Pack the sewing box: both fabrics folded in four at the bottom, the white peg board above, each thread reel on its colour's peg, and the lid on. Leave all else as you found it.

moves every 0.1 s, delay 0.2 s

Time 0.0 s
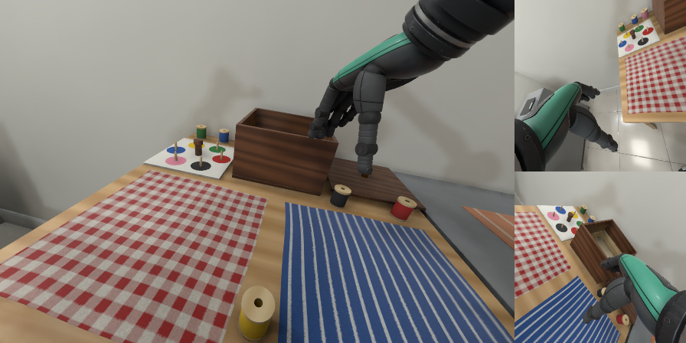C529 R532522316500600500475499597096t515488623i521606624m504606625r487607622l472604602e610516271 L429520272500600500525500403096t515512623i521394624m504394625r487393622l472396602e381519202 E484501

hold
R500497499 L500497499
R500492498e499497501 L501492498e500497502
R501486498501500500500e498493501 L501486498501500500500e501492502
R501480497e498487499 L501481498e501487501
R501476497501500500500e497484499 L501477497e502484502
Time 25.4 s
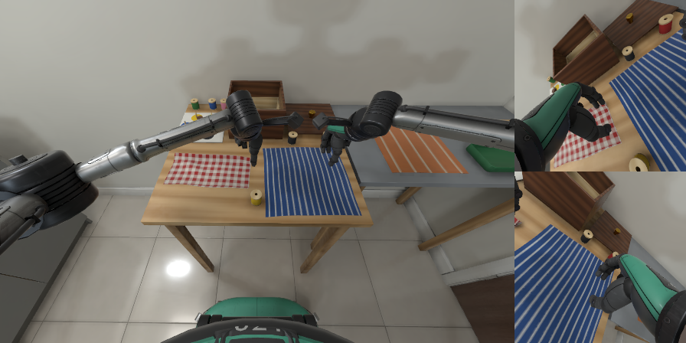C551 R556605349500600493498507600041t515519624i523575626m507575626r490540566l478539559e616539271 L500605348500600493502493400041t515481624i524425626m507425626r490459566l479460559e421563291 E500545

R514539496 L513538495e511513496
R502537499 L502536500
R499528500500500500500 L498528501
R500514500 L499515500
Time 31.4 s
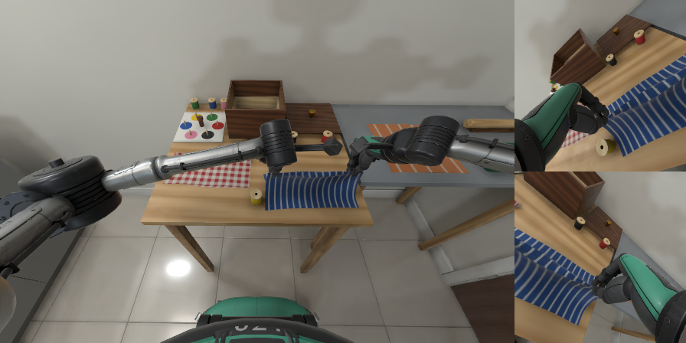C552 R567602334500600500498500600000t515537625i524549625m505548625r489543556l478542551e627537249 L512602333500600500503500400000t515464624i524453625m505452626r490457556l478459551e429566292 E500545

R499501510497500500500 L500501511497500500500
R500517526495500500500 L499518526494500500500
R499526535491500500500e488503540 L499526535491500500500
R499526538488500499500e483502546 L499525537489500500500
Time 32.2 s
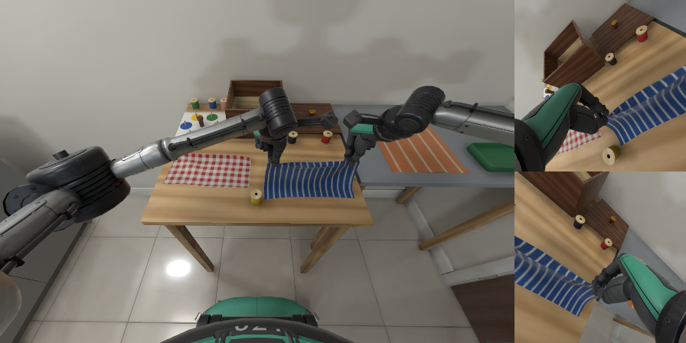C552 R566604345501599483498517599000t515537625i524549625m505548625r489543556l478542551e621537263 L511604343500599483503483401000t515464624i524453625m505452626r490457556l478459551e434564294 E500545

R500525528488500499500 L500525528488500500500
R500524526489500499500 L500524526489500500500
R501520524490500499500 L500520525490500500500
R501514523491500499500 L499514523491500499500e541480502
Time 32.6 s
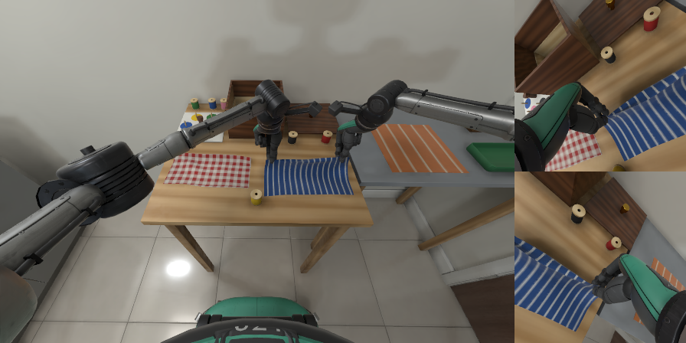C552 R566614357501593464497536593000t515537625i524549625m505548625r489543556l478542551e609541279 L511614355501593464503464407000t515464624i524453625m505452626r490457556l478459551e445563296 E500545

R500507515 L499507514e528485502
L499502506e510493501
Le500500501
R501499499 L500499500
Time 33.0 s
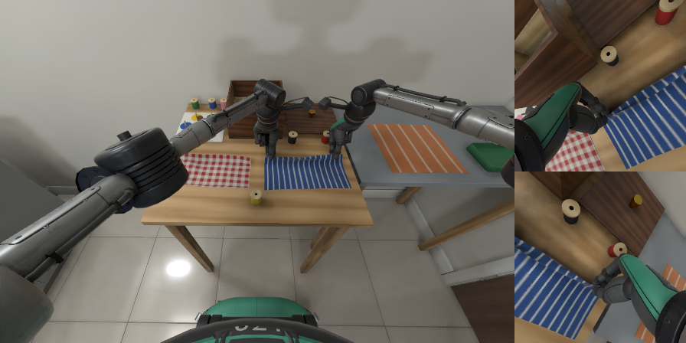C552 R566620365501588452497548588000t515537625i524549625m505548625r489543556l478542551e596545289 L511620363501588452502452412000t515464624i524453625m505452626r490457556l478459551e460557296 E500545

hold
hold
hold
hold
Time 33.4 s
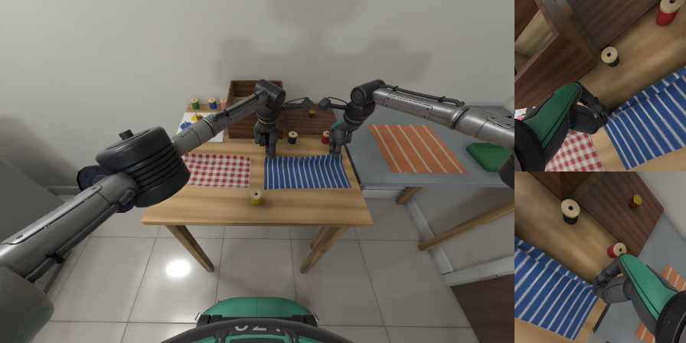C551 R566621365502588453498547588000t515537625i524549625m505548625r489543556l478542551e596545290 L511621364501588453502453412000t515464624i524453625m505452626r490457556l478459551e460557297 E500545

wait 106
L500499500
R500498500t501507497i500501500m501502499r500500502l500499501 L500498500t501495498i500498500m501498499r500500502l500500501
R500497500t500490500i502517502m501517501r500499503l501499503 L500497500t501510500i503481503m501481501r500503503l501502505
R500494500t500477500i502527501m501529501r501498508l501497506 L500494499t500522500i501469501m501467501r500503506e495493504
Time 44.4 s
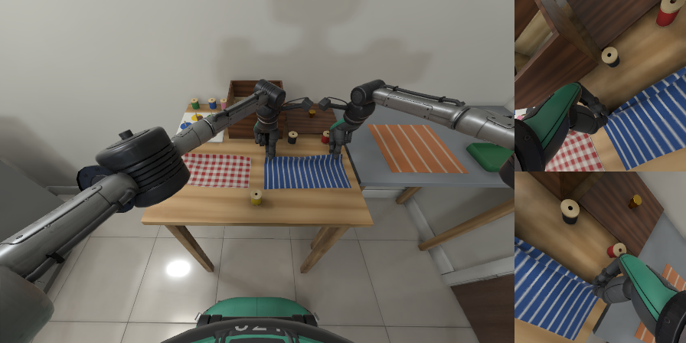C552 R566621365502588453498547588000t515537625i524549625m505548625r489543556l478542551e596545289 L511621364501588453502453412000t515464624i524453625m505452626r490457556l478459551e460557296 E500545

R500482499t500475500i500528499m500523500r500499505l501499505 L499481499t500523501i500472501m500476500r500501507l500502506e490487507
R499469499500499500500i499517498m500517499 L498468500500501500500i499483498m500485499
R495464498502494501500i498508499r500500502l500500502 L493464498502507500500i499492498r500499503l500500503
R491470495503488501500m500504500e509485495 L487470495503513500500i499496499r500500502
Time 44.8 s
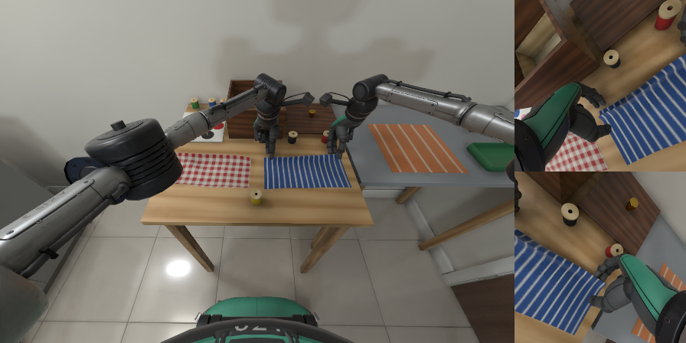C552 R566615365502588453498547588045t515516625i525577626m506575626r490541563l479539557e597543289 L511615363501588453502453412046t515485625i524425627m506423626r490460563l479461558e458554298 E500545

R489481493504484501500r500500502l500500502 L482482494504517500500
R488492492505482501500r500500502 L481493494505519499500
R487499492506482502500 L480500494505519498500
R488500492505482502500r500499501 L480500495505519498500
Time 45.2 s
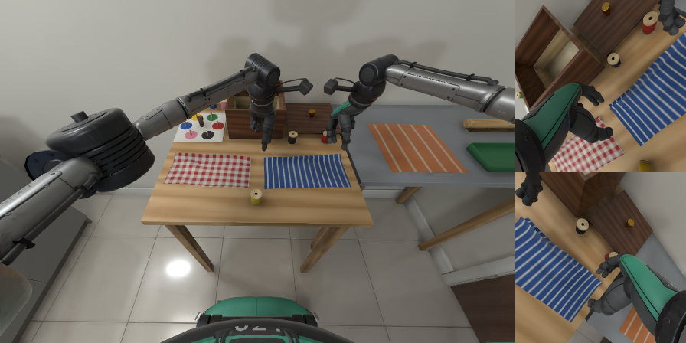C552 R563605363509591459481542589054t515512624i524581626m507581625r490541565l478539559e601538287 L505605362493591459485458410054t515488625i523419626m507419626r490460566l479461560e447551300 E500545

R489499492505481502500 L480500494505519498500
R488499492505481503500 L480499494505519497500
R488499492505482504500 L480499493504519497500
R489500492505482504500 L479500494504519497500
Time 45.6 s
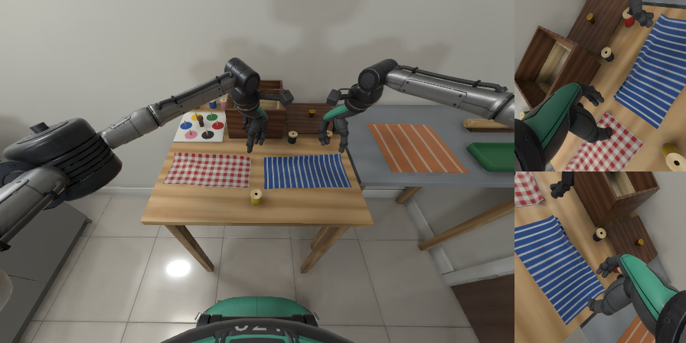C552 R558605360516594469457535583054t515512624i524581626m507581625r490540566l478539559e604539284 L497605360485594470460466415054t515488625i523419626m507419626r490460566l479461560e433554298 E500545

R489500492504481504500 L479500494504519496500
R489499492504481504500 L479500494504519496500e473501489
R488499492504482504500 L479500494503519496500
R489499492504482505500 L479499494503519496500
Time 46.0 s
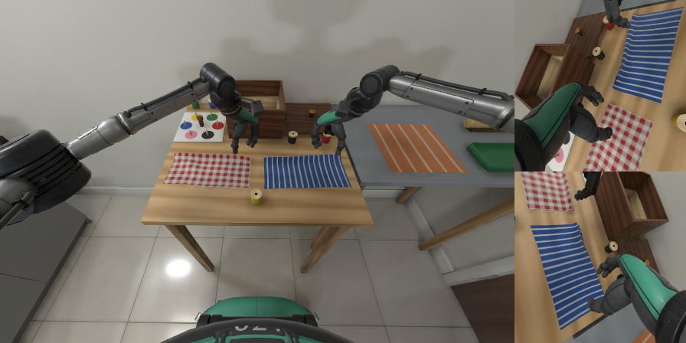C552 R554605358518596480435527571054t515512624i524581626m507581625r490540566l478539559e607540281 L488605358483597480436474427054t515488625i523419626m507419626r490460566l479461560e421556293 E500545

R490500492503482505500 L479500494503519495500
R490500493503481505500 L479499494503519495500
R489499493502481505500e500502500 L478499495502519495500
R489500492502482506500e500501500 L479500495502519494500
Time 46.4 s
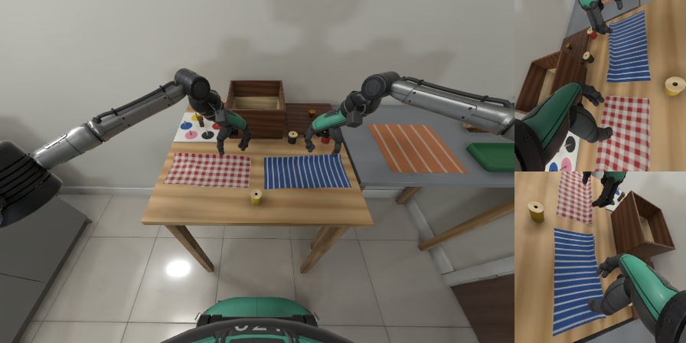C552 R549605355516598490417518552054t515512624i524581626m507581625r490540566l478539559e609542280 L479605356485598490418482446054t515488625i523419626m507419626r490460566l479461560e411557289 E500545

R489499493502482506500e499504500 L479500495502519494500
R490500493501482506500 L478499495502519495500
R490500493501481506500 L478500495501520495500
R490501493501482506500 L478502495500520494500
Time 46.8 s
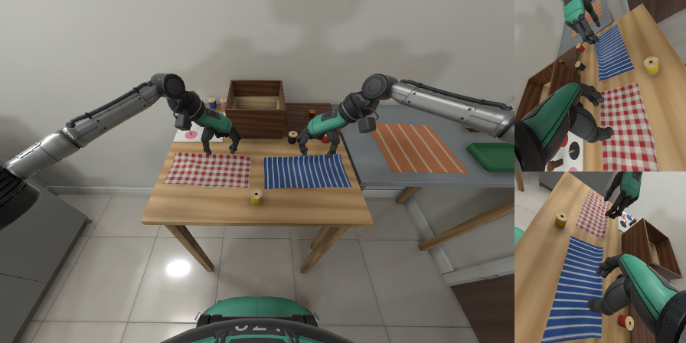C552 R544605352510599497405510529054t515512624i524581626m506581625r490540566l478539559e609543279 L471605354491600497405490471054t515488625i523419626m507419626r490460566l479461560e404558284 E500545

R490510494500483506500 L479509495500518494500
R491521494500485505500 L481519496500516495500
R495532496500490503500 L488532497500511497500
R498538498 L496539499
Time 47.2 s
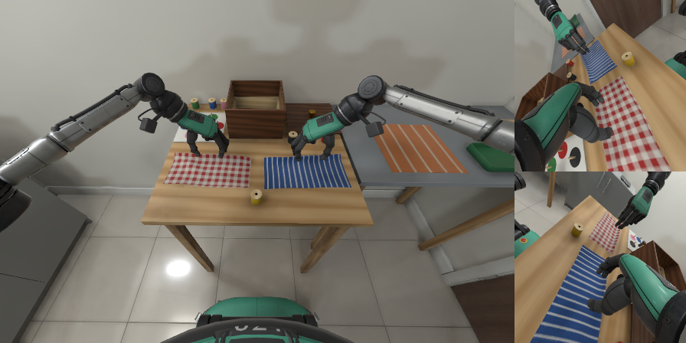C552 R540608350502600499400502504054t515512624i524581626m506581625r490540566l478539559e606547281 L462607352498600500400498497054t515488625i523419626m507419626r490460566l479461560e402560281 E500545

R500534500e493511502 L500536499
R500524500 L501526499
R501512500 L500512500
L499506499
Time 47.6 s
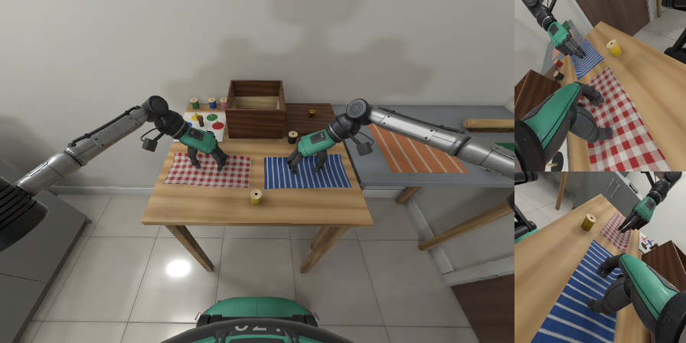C552 R539622349500600499400500498054t515512624i524581626m506581625r490540566l478539559e602553282 L460622352500600500400500504054t515488625i523419626m507419626r490460566l479461560e404565280 E500545

Lm500499500
Rt500501500
Rt500503500i500497500m500498500 Lt500496500i501503500m500503500
Rt500505500i500495500m500495500 L498505500t500495500i500505500m500505500
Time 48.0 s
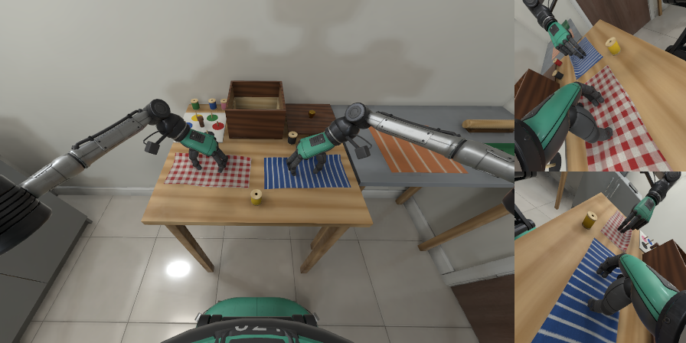C551 R539623350499600500400499498054t515512624i523581625m506581625r490540566l478539559e602554283 L461622352500600501400500504055t515489625i523419626m506419625r490460566l479461560e405566281 E500545

R502505500t500505500 L497505500m500505500
R503505500t500505500i500495500m500496500 L497505500i500505500m500505500
R504505500t500505500i500495500m500496500 L497505500t500495500i500506500m500505500
R504505500i500495500m500496500 L497505500t500495500m500505500
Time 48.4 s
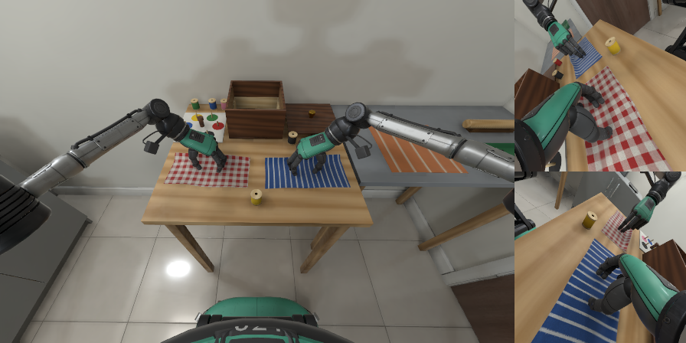C551 R539623350500600500400500498048t515514624i523578625m506577625r490540566l478539559e602554283 L460622352500600501400500504049t515487625i523422626m507423625r490460566l479461560e405566281 E500545

R504505500t500504500i500495500m500496500 L496505500t500495500i500506500m500505500
R504505500t500504500i500495500m500496500 L496505500t500495500i500506500m500505500
R504505500t500504500i500495500m500496500 Lt500495500i500506500m500505500
R504505500t500504500i500495500m500496500 L497505500t500494500i500506500m500505500
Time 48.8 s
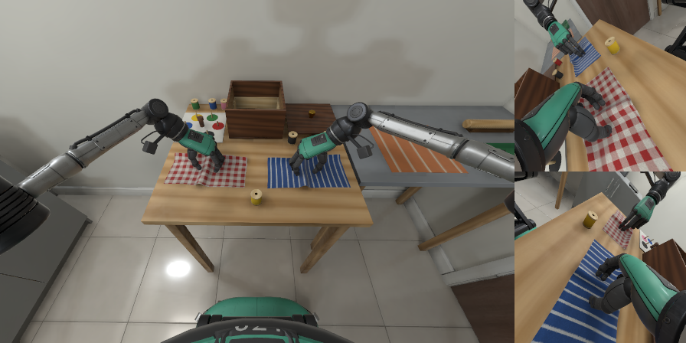C551 R540623350500600500400500498040t515518624i523574625m506572625r490540566l478539559e602554283 L459622352500600501400500504039t515483625i523428626m507429625r490460566l479461560e405566281 E500545

R504505500t500504500i500495500m500496500 L497505500t500494500i500506500m500505500
R504505500t500504500i500495500m500496500 L496506500t500493500i500506500m500505500
R504505500t500504500i500495500m500496500 Lt500493500i500507500m500505500e498498500
R504505500t500504500i500494500m500496500 L497506500t500492500i500507500m500506500
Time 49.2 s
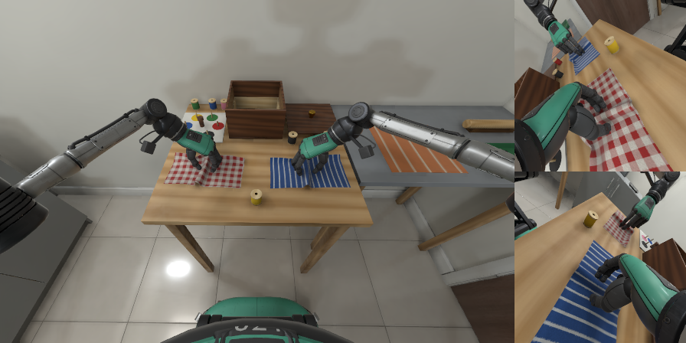C551 R541623350500600500400500498032t515522624i524569626m506567625r490540566l478539559e603554283 L458622352500600501400500504029t515479625i524435626m507436625r490460566l479461560e404566280 E500545

Rt500504500i500494500m500496500 L497506500t500492499i500507499m500506499
R504505500t500505500i500494500m500496500 L497506500t501491499i500507499m500506499
R504505500t500505500i500494500m500496500 L498506500499500500500i500506500m500505500
R504505500t500505500i500494500m500496500 L498505500t501499499i500505500m500504500
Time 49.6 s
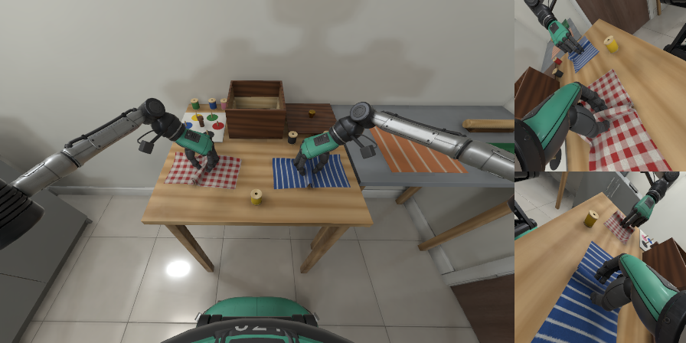C551 R542623350500600500400500498022t515525624i524563626m506562625r490540566l478539559e603554282 L457622352500600501400500504015t514473625i524444625m507443625r490460566l479461560e403565280 E500545

R504505500t500505500i500494500m500496500 L498505500i500505500m500505501
R504505500t500505500i500494500m500495500 L497505500t500501500i500506499m500505500
R504505500t500505500i500494500m500495500 L496505500m500505500
Rt500505500i500493499m500495500 L496505500t500496499i499501499m499501499
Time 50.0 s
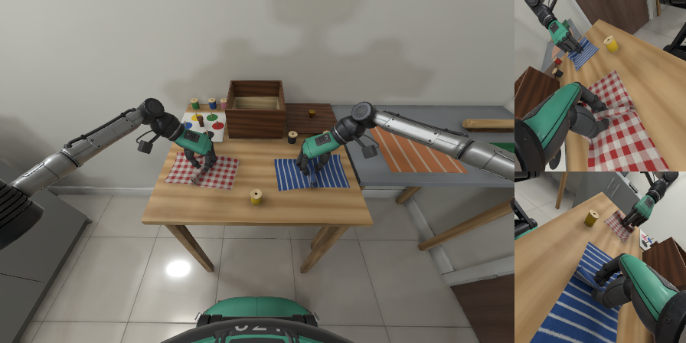C551 R543623349500600500400500498011t515531624i524556626m506557625r490540566l478539559e603554282 L457622352500600500400500504006t515471624i524450626m507449625r490460566l479461560e403564280 E500545

R503505500t500506500i500493498m500495500 L497505500t501491498i499502499m499503498r500500498l500500498
Rt500506500m500495500 Lt501487497i499504498m499505497r500500497l501500497
Rt500507500m500494500 L498503500500500501500r500500497
R501500500500500496500t500506498m500497498 L499499501500500504500r500500497l501499497
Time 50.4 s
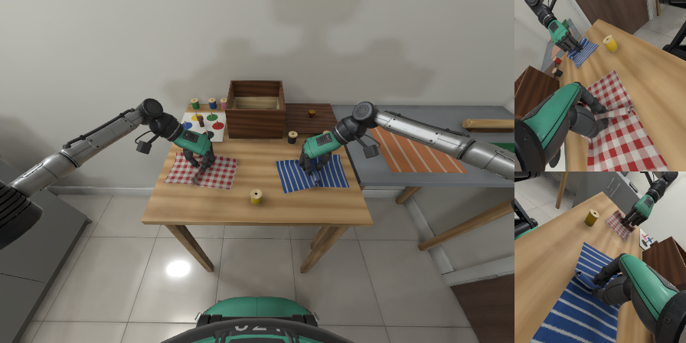C551 R543623350500600500400500498000t515535625i525550625m507552626r490540566l478539559e604554282 L456623352500600500400500504000t514468623i523454624m506452624r490460565l479461558e403565280 E500545

R500494500500500492500t501512496i498495498m499495497r500501498l501500499 L500493501500500507500r500500497
R499488500500500490500t501516494i497493497m499493496r500500497l501500497 L502487501500500509500r500500497l500500498
R498483500500500489500r500500497 L502483500500500511500r500500497l500500498
R498481500500500489500r500500497l501500497 L502481499501500512500t503487497l500500498
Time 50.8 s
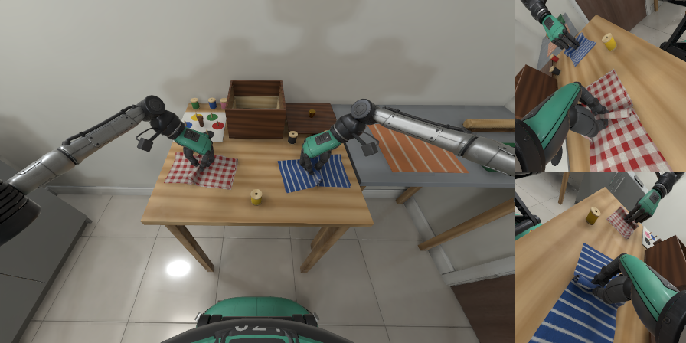C552 R544621349507600500400507498000t515537625i525549625m507550625r490541565l479539559e604552281 L455621352493600500400493504000t513468624i523456624m506453624r490460561l479460555e403563280 E500545

R498482499500500489500r500500497e496484508 L501482499501500511500m500504498r500499497l500499498
R499485500500500490500r500500497l500500498 L501485500500500510500m500505498l500499498
R499488500500500492500r500500497l500500498 L501489501500500508500
R499493500l500500498 L501493500i498503499r499499499l500499499
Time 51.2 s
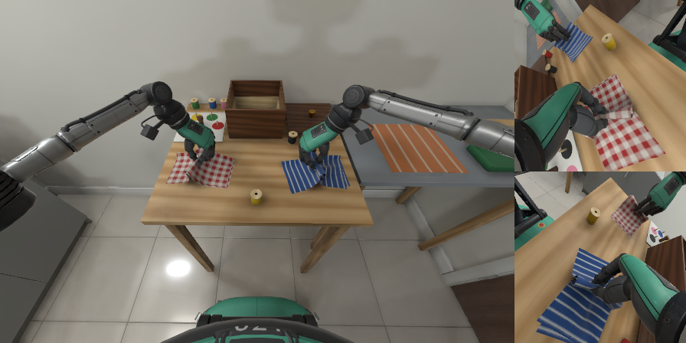C552 R544614349522597500403522498000t515537625i524549625m507550625r490540561l479539555e602547284 L455613352478598501403478504000t513468624i523456624m506453624r490459558l479460552e403559283 E500545

R500497500500500498500r500501497l500501498
Lr500498499
Rl500501499 Lt503487496
Rr500501499l500501499
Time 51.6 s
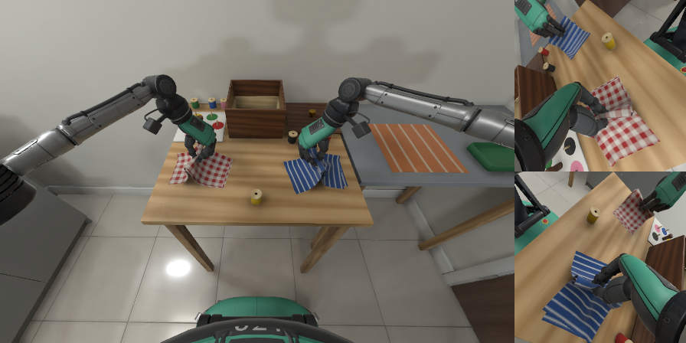C552 R544611349528596500404528498000t515537625i524549625m507550625r490541558l479540552e601544286 L455611352473596501404473504000t513468624i523455624m507453625r490458556l478458551e404557284 E500545

R500498499500500499500 L501497500500500502500
R499490499500500494500r499501499l500501499 L502489500500500506500
R498481500500500489500r499501499 L502480500501500511500
R497473501501500485500r500502499 L502473500501500516500
R497469500501500483500 L503469499501499518500
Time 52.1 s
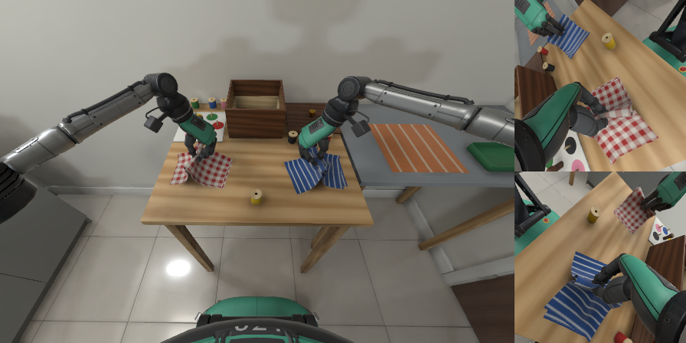C552 R544609349531595500405531498000t515537625i524549625m507550626r490542556l478542551e601543286 L456609352469595501405469504000t513468624i523454624m507453625r490457556l478458551e405556285 E500545

R498467499500501481500r500501500e483476513 L504466498500498519500e516477515
R500468497499504483500 L505467497500495517500
R502470494499510489500 L507471493500489511500
R504475491500516495500 L509476488500484504500
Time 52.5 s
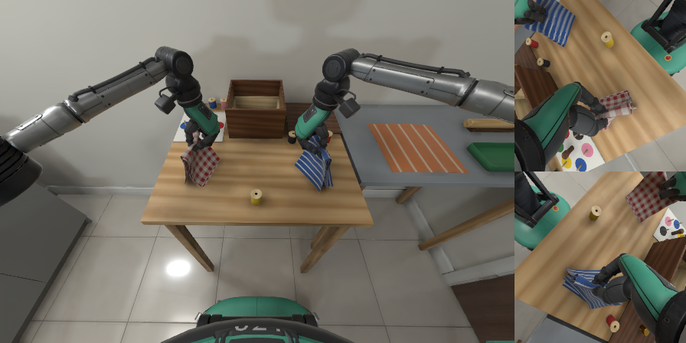C552 R544597349552585501415552499000t515537625i524549625m507550626r490543556l478542551e595535291 L456597351448585501415448502000t513467624i523454624m507453625r490457556l478458551e409549290 E500545

R506477490500519498500 L509477487500481501500
R507479489500519500500 L509478486500481500500
R507479489500519500500 L510479486499481500500
R507479489500519500500 L509480487499481500500
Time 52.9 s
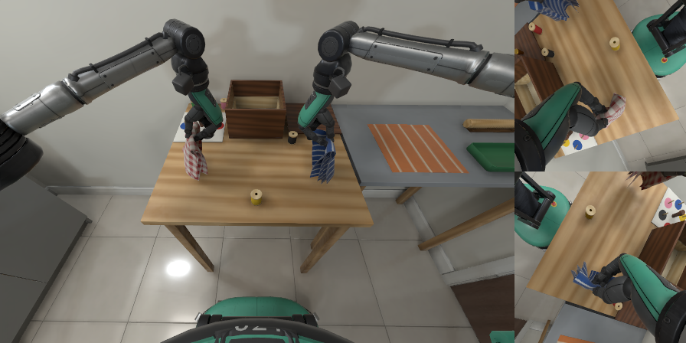C552 R545586345560580489422561514000t515537625i524549625m507550626r490543556l478542551e595530291 L459586347441580490421440486000t514467624i523454624m507453625r490457556l478458551e412544292 E500545

R507479490500519500500e509488492 L509480487500481500500
R506481490500517500500e508490493 L508481488500482500500
R505484492500514500500e507493494 L506484489500485500500e497486500
R504489494499510500500 L504489492499489500500e496485500
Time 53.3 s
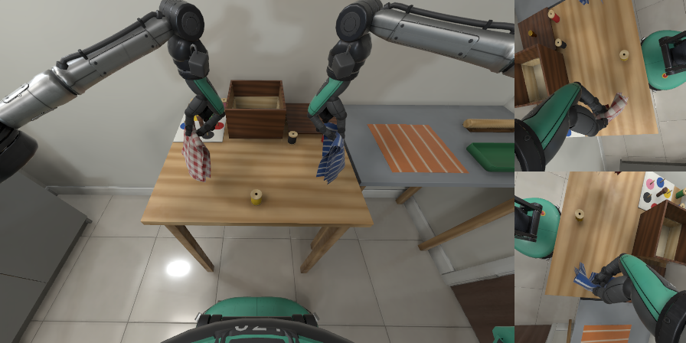C552 R548578340554580474428560535000t515537625i524549625m507550626r490543556l478542551e599526288 L463578341446580474428440465000t514467624i523454624m507453625r490457556l478458551e411542293 E500545

R502493498499506500500 L502493497e498489500
hold
R500500500500500499500 L500500500500500500500
hold
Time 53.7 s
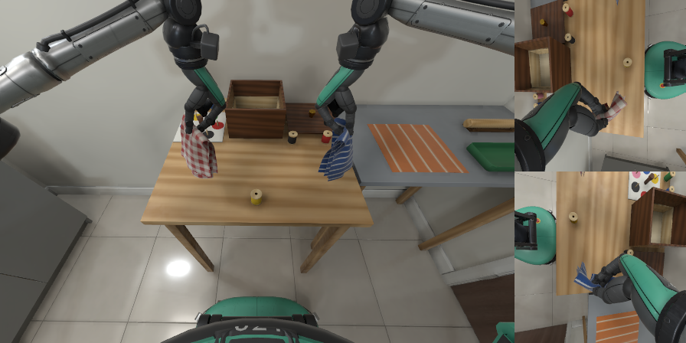C552 R550572338549580465434560545000t515537625i524549625m507550626r490543556l478542551e602524286 L465572337451580465434440454000t514467624i523454624m507453625r490457556l478458551e410537293 E500545

hold
hold
hold
hold
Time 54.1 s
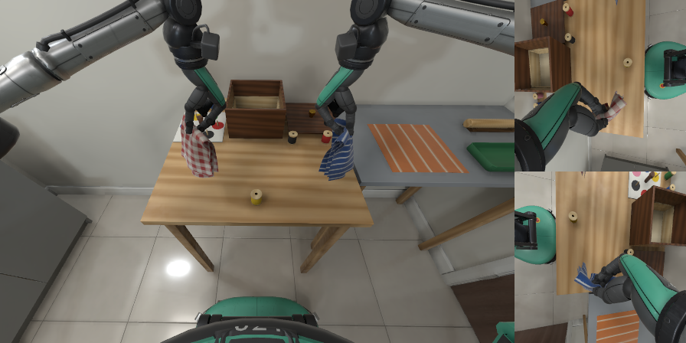C552 R550573338550579465435561545000t515537625i524549625m507550626r490543556l478542551e601524286 L465573337451580465435440454000t514467624i523454624m507453625r490457556l478458551e410537292 E500545

hold
hold
hold
hold
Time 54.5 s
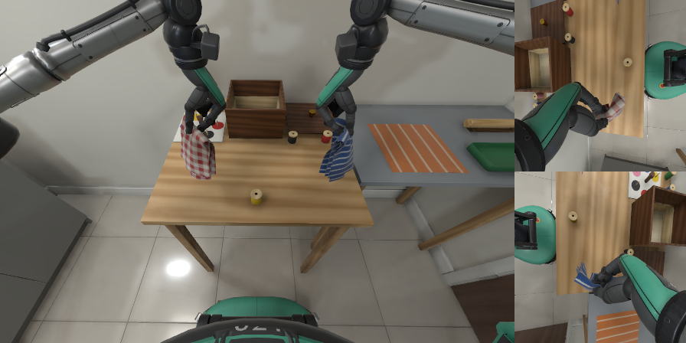C552 R550573338550579465435561545000t515537625i524549625m507550626r490543556l478542551e601524286 L465573337451580465434440454000t514467624i523454624m507453625r490457556l478458551e410537292 E500545

hold
hold
hold
hold
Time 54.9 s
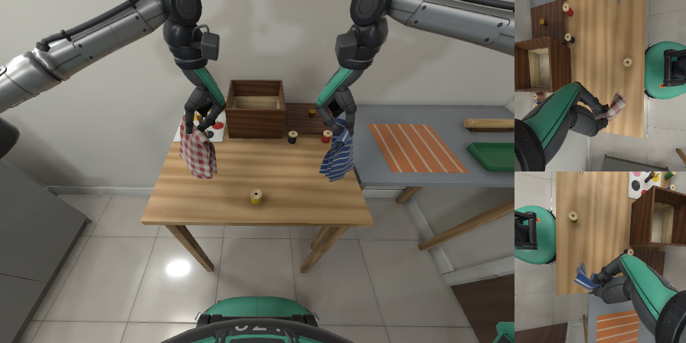C552 R550573338550579465435561545000t515537625i524549625m507550626r490543556l478542551e601524286 L465573337451580465434440454000t514467624i523454624m507453625r490457556l478458551e410537292 E500545

hold
hold
B501500500
B505500500
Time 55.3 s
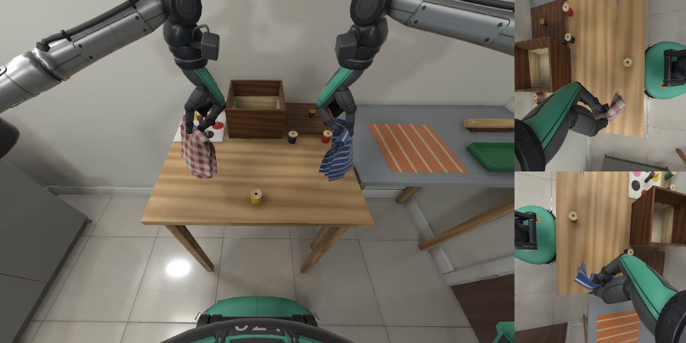C552 R550573338550579465435561545000t515537625i524549625m507550626r490543556l478542551e601524286 L465573337451580465434440454000t514467624i523454624m507453625r490457556l478458551e410537292 E500545

B512500500
B518500500
B524500500
B529500500
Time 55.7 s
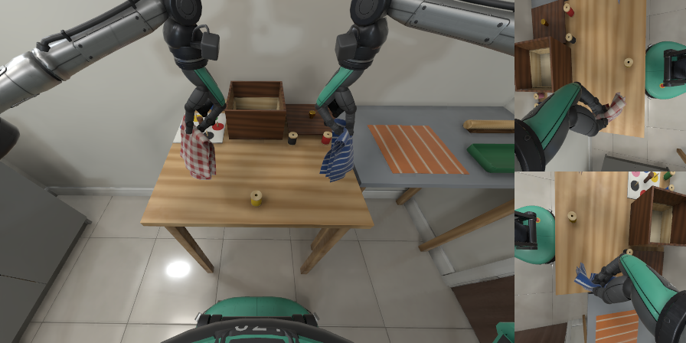C551 R550572338550580466435561546000t515537625i524549625m507550626r490543556l478542551e601524287 L465572338451580466434440454000t514467624i523454624m507453625r490457556l478458551e410537293 E500545

B533500500
B535500499
B537500499
B537500500
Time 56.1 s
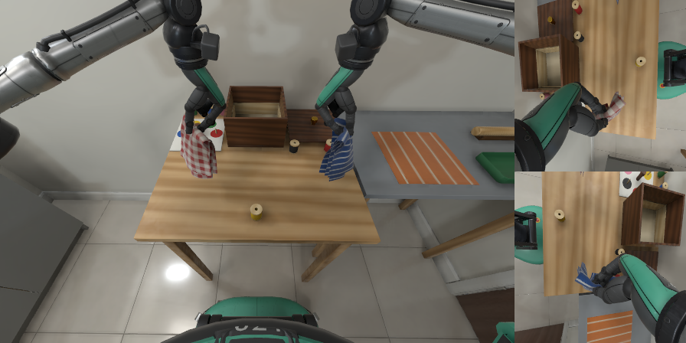C552 R550573338550579465435561545000t515537625i524549625m507550626r490543556l478542551e601524286 L465573337451580465434440454000t514467624i523454624m507453625r490457556l478458551e410537292 E500545

B536500500
B534500500
B530500500
B525500500
